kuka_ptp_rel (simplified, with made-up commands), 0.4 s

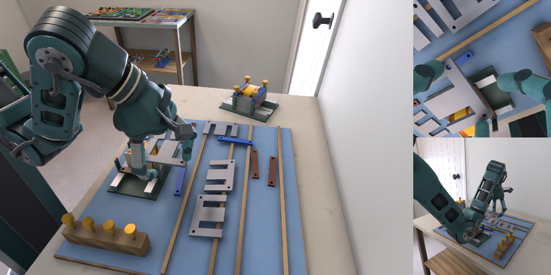R joints 8 24 122 28 -110 158, 486 -5 133, 1 2 -100, -85 -53 -2, 75, tips 0 -54 153, 24 14 149, -48 28 153. Torso joints 627. Base. Camera 665 -288 455, -21 74 -64, 97 25 -3

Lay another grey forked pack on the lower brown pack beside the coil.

PTP_REL {A1 10.07, A2 -13.23, A3 6.60, A4 5.24, A5 2.55, A6 -8.67}
GRIP(60.1)
